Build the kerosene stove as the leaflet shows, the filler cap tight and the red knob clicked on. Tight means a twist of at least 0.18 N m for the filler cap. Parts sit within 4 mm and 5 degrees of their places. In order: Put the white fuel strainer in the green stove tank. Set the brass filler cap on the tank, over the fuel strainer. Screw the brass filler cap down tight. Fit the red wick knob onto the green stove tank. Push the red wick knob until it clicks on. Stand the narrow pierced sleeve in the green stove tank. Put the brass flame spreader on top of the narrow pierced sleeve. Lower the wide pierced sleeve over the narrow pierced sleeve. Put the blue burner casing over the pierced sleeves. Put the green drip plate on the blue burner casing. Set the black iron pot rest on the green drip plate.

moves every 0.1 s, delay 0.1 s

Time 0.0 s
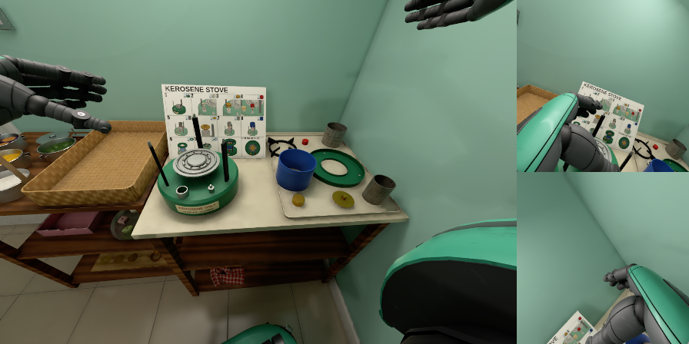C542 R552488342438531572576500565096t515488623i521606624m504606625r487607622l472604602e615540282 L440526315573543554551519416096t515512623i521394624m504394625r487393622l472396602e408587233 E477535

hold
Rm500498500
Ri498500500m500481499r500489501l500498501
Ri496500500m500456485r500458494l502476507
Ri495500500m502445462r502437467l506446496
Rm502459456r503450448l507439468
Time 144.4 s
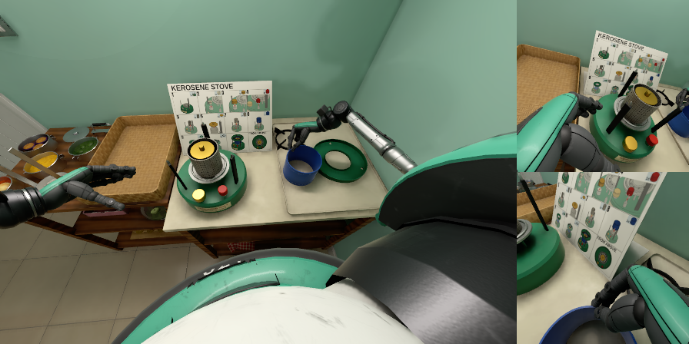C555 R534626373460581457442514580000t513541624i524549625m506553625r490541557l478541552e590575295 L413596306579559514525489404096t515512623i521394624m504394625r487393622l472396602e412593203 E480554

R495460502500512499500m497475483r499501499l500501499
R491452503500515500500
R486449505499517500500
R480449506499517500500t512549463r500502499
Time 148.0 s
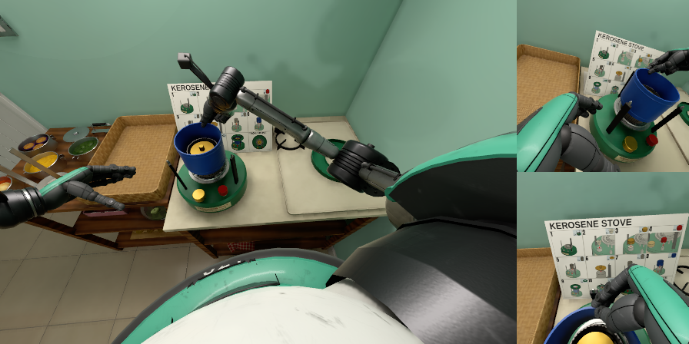C555 R456592363439580497522521595000t513541624i524549625m506553625r490543556l478542551e555577309 L413596306579559514525489404096t515512623i521394624m504394625r487393622l472396602e412593203 E480554

R500520499t514549462i491473484e503506494
R500514499
R500510499
R500507500
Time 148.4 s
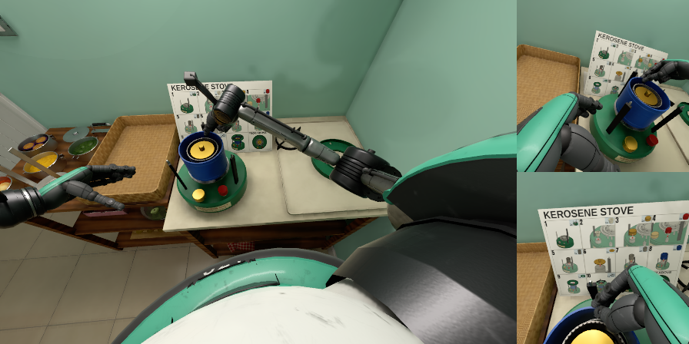C555 R456599363439579497522520595000t514541624i524549625m506553625r490543556l478542551e556579307 L413596306579559514525489404096t515512623i521394624m504394625r487393622l472396602e412593203 E480554

R500505500
hold
hold
R500501500499501500500t507529486i495486493m499486492
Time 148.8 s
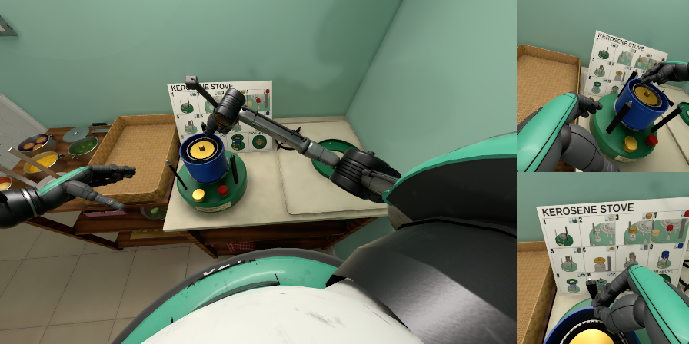C555 R456601363439579497522520595000t514541624i524549625m506553625r490543556l478542551e556580307 L413596306579559514525489404096t515512623i521394624m504394625r487393622l472396602e412593203 E480554

R500501500t499500500i500499500m500499500
Rt500499500i500501500m501501500
R500501499500499500500i499503501
R500501499499500500500t501500499i499503500m501502499
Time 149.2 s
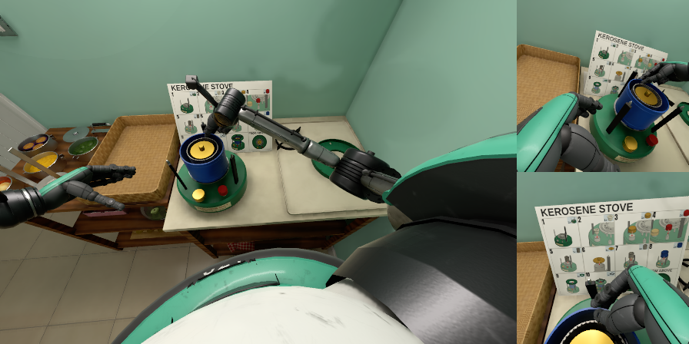C555 R456601363439579497522521595000t513537624i525549625m506555625r490543556l478542551e556580307 L413596306579559514525489404096t515512623i521394624m504394625r487393622l472396602e412593203 E480554

R500498499t501499499i500506501m501503500
R501489500t501493499i500511499m501509500r500498504l500499503
R505480500501499499500t501487500i500521499m500514500r500499503
R522483501501501498500t501484500i500522498m500516500r500498507l501498506
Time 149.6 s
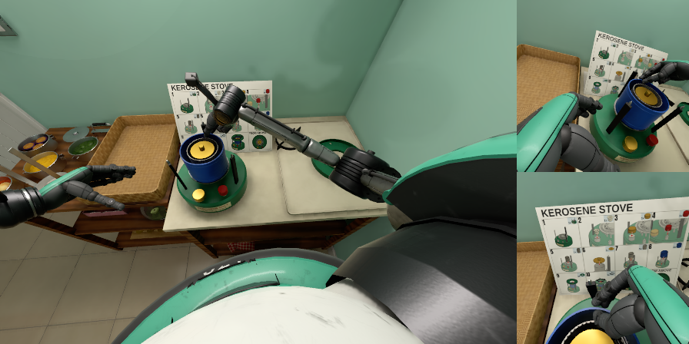C555 R457598363439579496522522595009t514534623i524555626m507561625r490542558l478541552e556580307 L413596306579559514525489404096t515512623i521394624m504394625r487393622l472396602e412593203 E480554

R539492501501505496500t501484500i499519499m500517500r500499504l500499504
R546502501500507495500t500484500i500515500m500517500r500500504l500500503e533497495
R545506501500507494500t500484501i500515501m500517500r500500502l500500502
R544510501500508494500t500483501i500516501m500517500r500500502
